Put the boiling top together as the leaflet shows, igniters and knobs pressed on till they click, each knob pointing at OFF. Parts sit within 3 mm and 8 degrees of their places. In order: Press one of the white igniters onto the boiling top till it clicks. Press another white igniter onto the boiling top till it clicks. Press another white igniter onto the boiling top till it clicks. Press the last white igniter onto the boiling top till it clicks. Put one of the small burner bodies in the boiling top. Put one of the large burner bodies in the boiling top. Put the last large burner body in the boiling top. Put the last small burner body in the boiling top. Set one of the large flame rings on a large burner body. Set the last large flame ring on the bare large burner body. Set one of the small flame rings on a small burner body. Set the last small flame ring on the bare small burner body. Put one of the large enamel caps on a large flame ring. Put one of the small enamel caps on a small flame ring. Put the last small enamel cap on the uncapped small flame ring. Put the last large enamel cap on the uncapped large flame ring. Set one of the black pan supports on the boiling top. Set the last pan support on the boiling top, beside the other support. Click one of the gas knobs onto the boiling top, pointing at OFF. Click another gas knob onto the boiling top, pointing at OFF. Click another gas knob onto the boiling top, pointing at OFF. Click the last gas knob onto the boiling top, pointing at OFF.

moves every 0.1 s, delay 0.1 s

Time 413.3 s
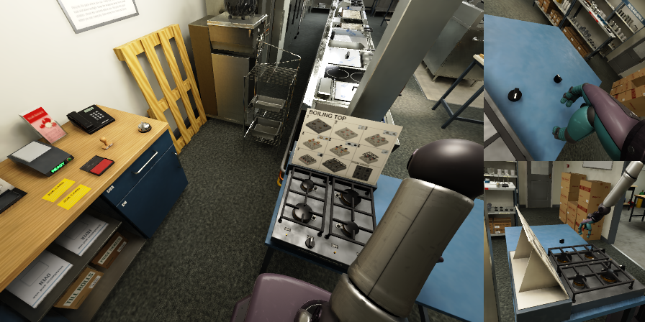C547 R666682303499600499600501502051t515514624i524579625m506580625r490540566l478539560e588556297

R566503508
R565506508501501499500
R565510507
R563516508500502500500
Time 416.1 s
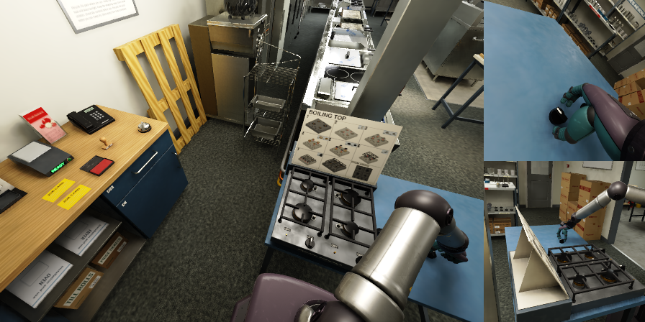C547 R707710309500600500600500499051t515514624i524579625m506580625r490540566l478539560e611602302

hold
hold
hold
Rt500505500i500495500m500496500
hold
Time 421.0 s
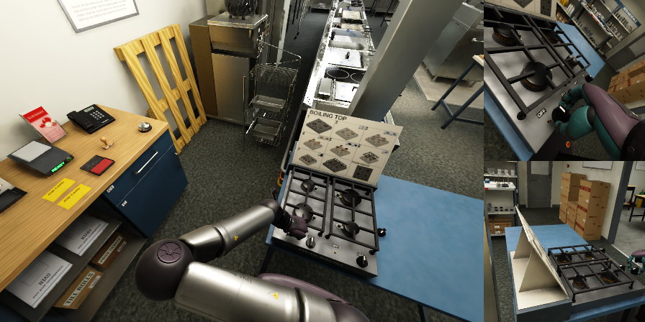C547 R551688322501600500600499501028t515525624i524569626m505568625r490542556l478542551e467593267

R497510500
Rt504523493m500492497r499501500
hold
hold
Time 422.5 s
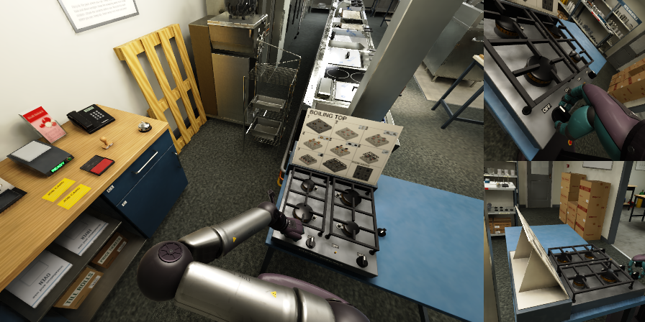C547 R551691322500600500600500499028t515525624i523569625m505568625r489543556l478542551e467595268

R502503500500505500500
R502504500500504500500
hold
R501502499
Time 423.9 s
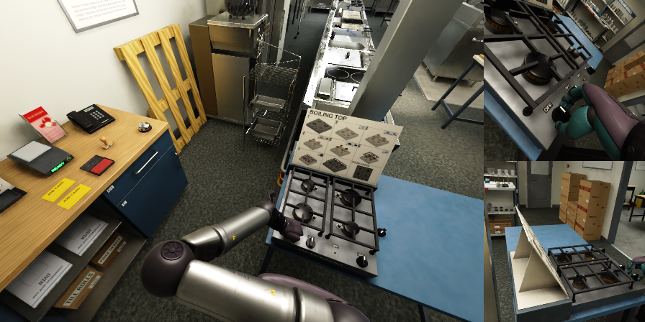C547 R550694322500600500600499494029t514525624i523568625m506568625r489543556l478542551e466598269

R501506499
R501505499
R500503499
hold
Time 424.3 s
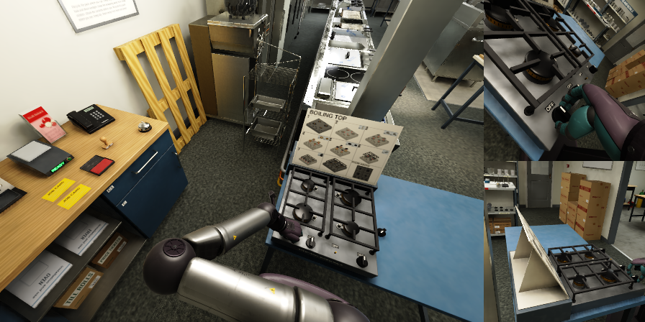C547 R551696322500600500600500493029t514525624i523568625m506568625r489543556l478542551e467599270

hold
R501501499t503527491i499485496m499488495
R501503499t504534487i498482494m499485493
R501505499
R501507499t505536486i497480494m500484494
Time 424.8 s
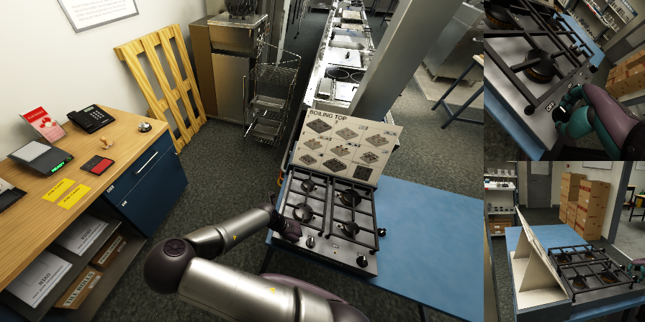C547 R551697322500600500600500494028t514525624i524568625m505567624r489543556l478542551e467599270

R501507499
R500508499
hold
R500507500499500500500
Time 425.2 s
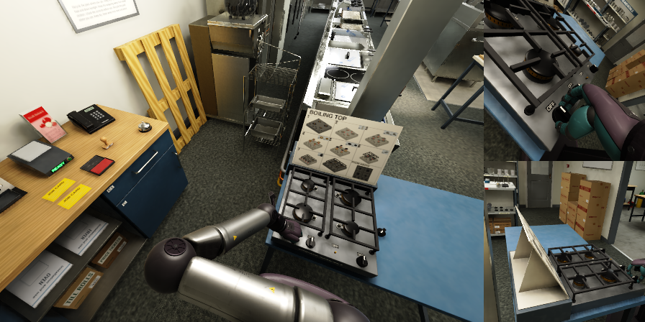C547 R551697323500600501600500493028t514525624i524568625m506567624r489543556l478542551e467600271

R500508500
hold
hold
hold
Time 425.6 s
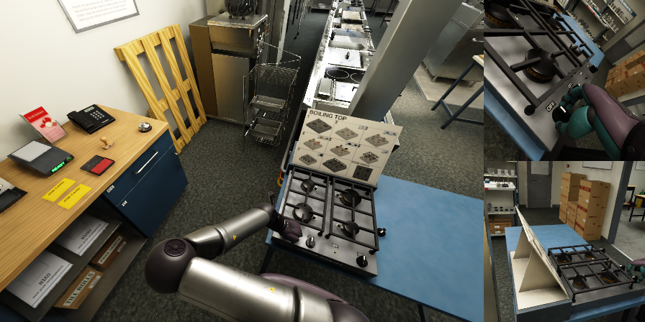C547 R551697323501600500600499493028t514525624i524568625m506567624r489543556l478542551e467600271

R501499500t502519495i499490498m500492498
R500498499t500501500i500499500m500499500
Rt500498500i500502500m500502500
R500498499t500496500i500504500m500504500
R501490499t500490500i499510500m500510500r500499502l500499501
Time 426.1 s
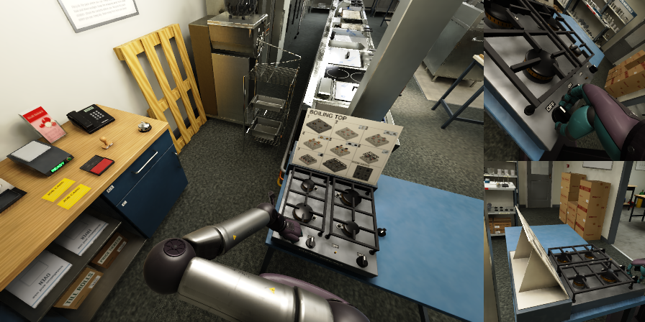C547 R550697322500600500600500493033t514522624i524571625m506570625r489543556l478542551e467599270

R504480499t501490500i499511500m500512500r500500504l501498505
R515466500500498500500t501494500i499506500m500507500r500499504l500499503
R527458501500495500500i500501500m500501500l501498503
R542459502500489500500r501497504l501498503
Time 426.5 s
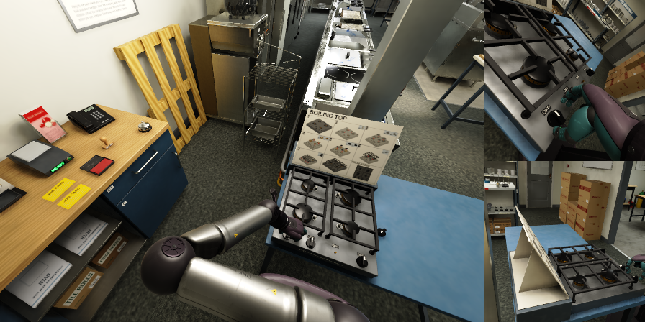C547 R554687323500600500600500496051t515514624i523580626m506580625r490542560l478540555e468592271

R551467503500483500500
R555477503500479500500r500498503
R554484503500477500500r500500502l500500501
R550489502500478500500
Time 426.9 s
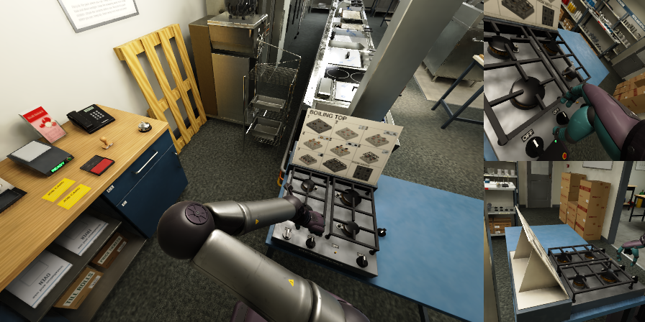C547 R571678324499600499599501517051t515514624i524579626m506579625r490539564l479538558e483572285

R547491501501479499500l500501501
R545493501501480499500r500501501
R543494502501480499500l500501501e612449515
R543494504501480500500e602464506
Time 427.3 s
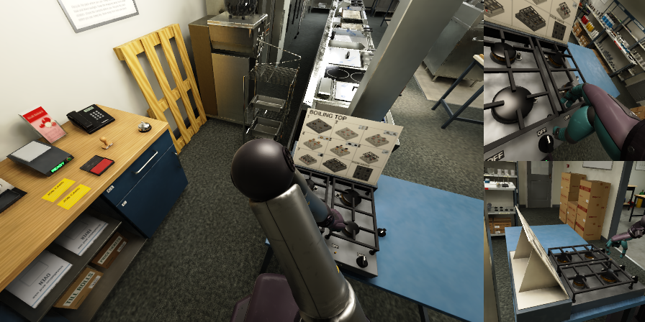C547 R586676325500600499592501540051t515514624i524579626m506579625r490540566l479539559e519549296

R545495504501479500500e594476500
R549496504501478500500e590484495
R552497503501477500500e588490490
R554498502501476501500e587494482
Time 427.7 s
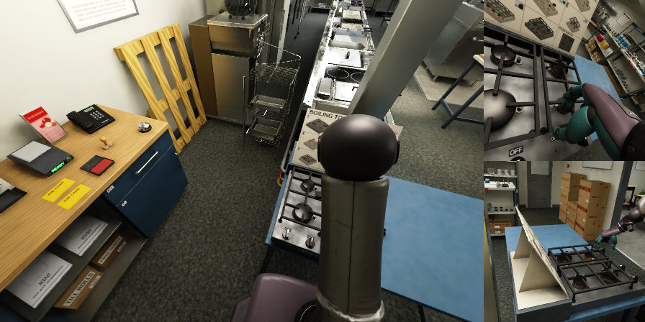C547 R602675327501600499578500562051t515514624i524579626m506579625r490540566l478539559e550542296

R554499501501476501500e585497474
R554500501501476501500
R553500501501476500500
R551499501500477500500
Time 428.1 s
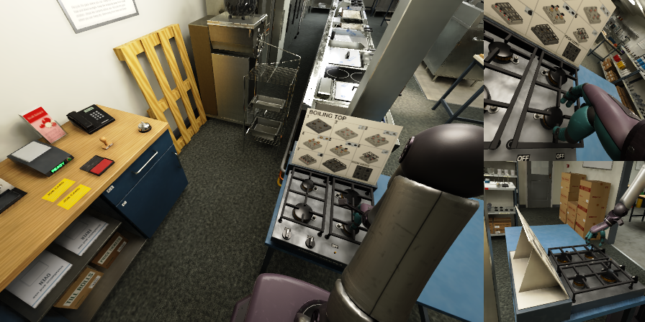C547 R619675328500600500558500582051t515514624i524579626m506579625r490540566l478539559e577542286

R546499501500479500500
R540499501500482500500
R537499501501485500500e547515460
R539499501501484499500e532517481
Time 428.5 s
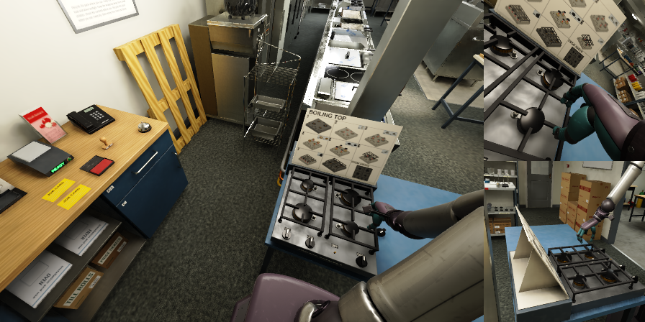C547 R633675330500600500538500593051t515514624i524579626m506579625r490540566l478539559e598546270

R544501502501481499500e521519504
R548506502500477500500e520525517
R549512501499476500500e524533519
R546522500499476500500
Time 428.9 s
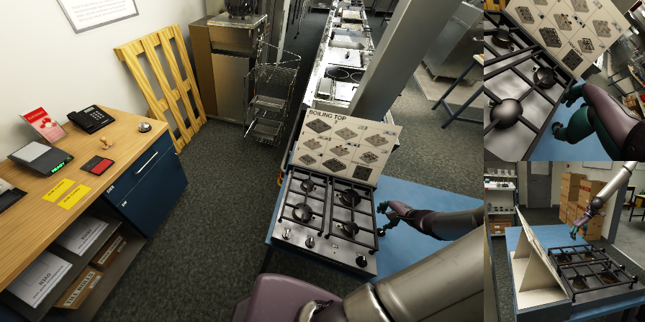C547 R649676331500600500515500599051t515514624i524579626m506579625r490540566l478539559e606554273

R542532499499476500500
R534543499500478500500
R525553500500482500500
R515553500501488500500
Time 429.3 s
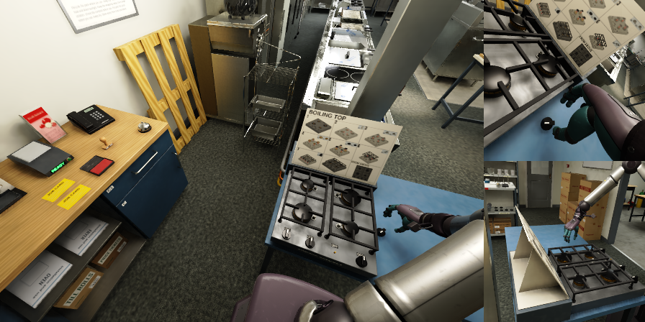C547 R662692331500600499487500599051t515514624i524579626m506579625r490540566l478539559e617571278

R507544500e519541502
R502528499e512525499
R499514500e506512498
hold
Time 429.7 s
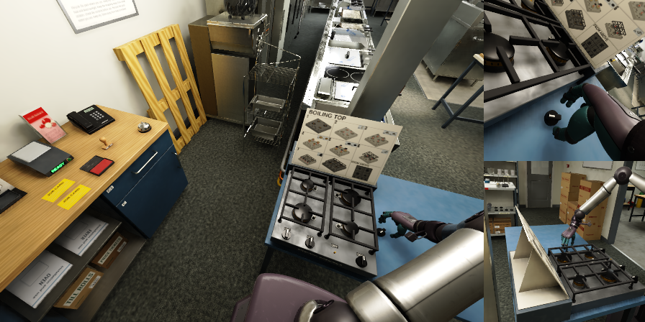C547 R664702331499600500483500599051t515514624i524579626m506579625r490540566l478539559e622583278

hold
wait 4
R498498499
hold
hold
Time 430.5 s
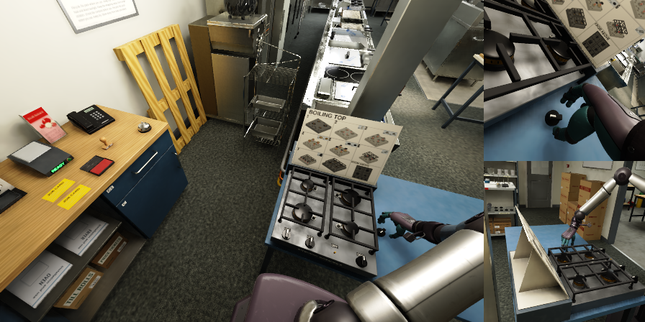C547 R664702331500600500483500599051t515514624i524579626m506579625r490540566l478539559e622582278

R498499499
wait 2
R499500500
R499504500
R499510500
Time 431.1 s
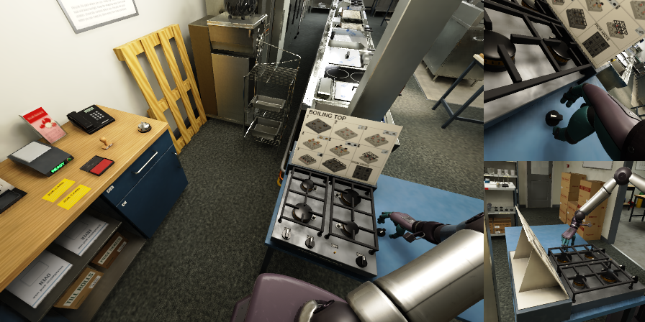C547 R663702331500600500483500599051t515514624i524579626m506579625r490540566l478539559e622583278

R499518500499500499500
R499523500
R499523500
R499519499
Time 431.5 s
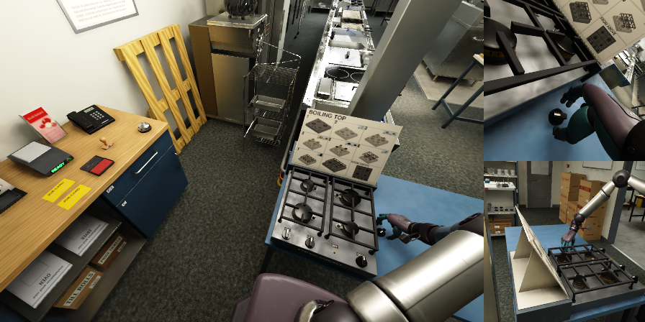C547 R663709331500600499484501599051t515514624i524579626m506579625r490540566l478539559e623588279

R500511499
hold
hold
hold
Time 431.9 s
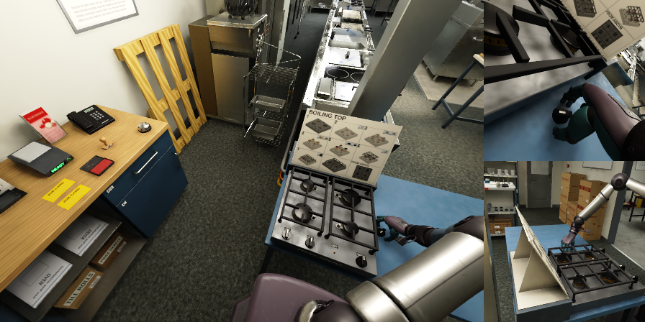C547 R664712331501600499483501599051t515514624i524579626m506579625r490540566l478539559e624590280

Rt500505500i500495500m501495500
hold
Rt500505500i500494500m500495500
Rt500504500i500494500m500495500
Rt500504500i500494500m500495500
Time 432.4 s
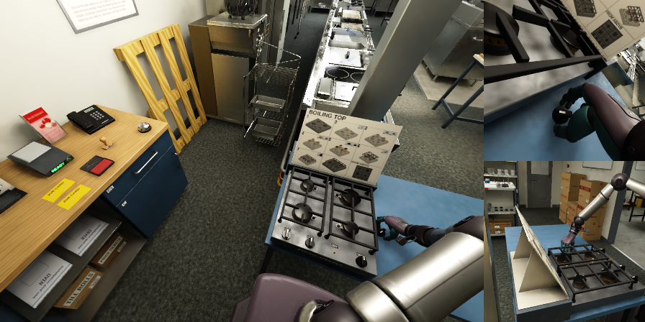C547 R664712331501600499483501599038t515519624i524572626m506573625r490540566l478539559e624590280

Rt500504500i500494500m500495500
Rt500504500i500494500m500495500
Rt500499500i500499500m500495500
Rt501506499i499497499m500498499
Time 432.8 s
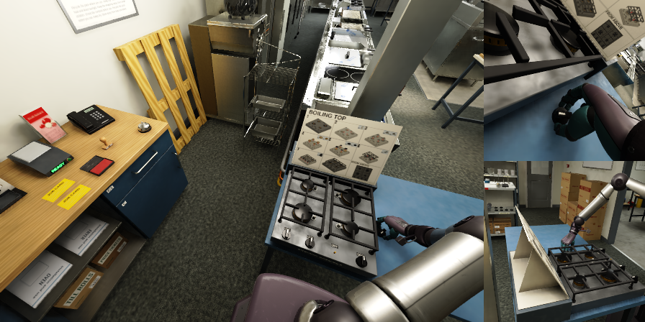C547 R664712331501600499483501599032t515520625i524568626m507568626r490540566l478539559e624590280

Rt501516497i499493498m500496498r500500498l500500498
Rt502525493i499489496m499492496r500500497l501500497
Rt502525493i499488496m499490496
R499498500t502525493i498487496m499488496r500500497l501501498
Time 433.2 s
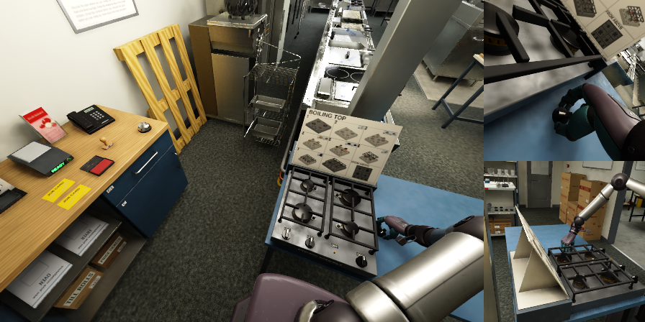C547 R664712331501600499483501599029t515524624i524567625m506568625r490540563l479539557e624590280

R499490500m500488496r500500497l501500498
R498479500500501500500l500500498
R496463499500505500500r500500497l500500498e492468494
R493454498500510500500e487457492
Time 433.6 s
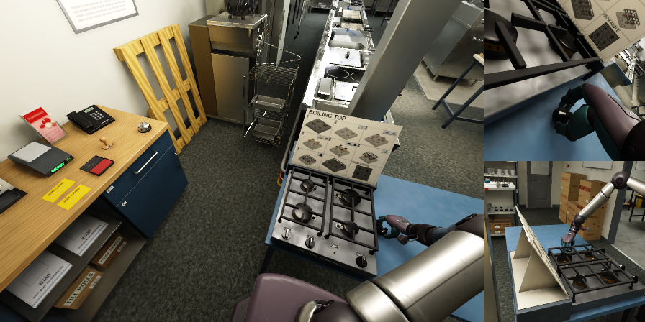C547 R663707331501600499485501599029t515524624i524566625m506568625r491540560l479540554e622585279

R491453497500515500500r500501497l500501498
R490460495500520500500
R488468495500522500500
R487473495500523500500r499501499l500501499
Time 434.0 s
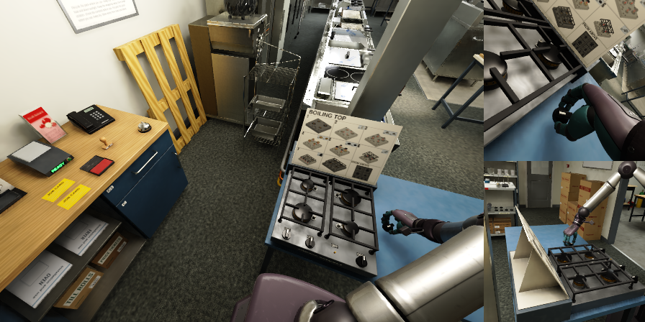C547 R661692330501600499506500600029t515524624i524566625m506568625r491541557l479541552e617570276

R485476494500524500500
R484479493500524500500
R482481492500524500500t501524493r500501499l500500499
R480483492500523500500e491477478
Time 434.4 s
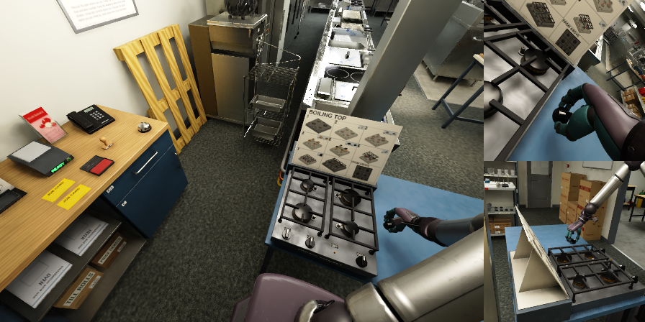C547 R656685329500600500533500594029t515524624i524566625m506568625r490542557l478542551e612560271

R479487492500521500500e487479490
R478491492500518501500e478481510
R479494492499518501500e466482532
R478494492500520500500e456483544
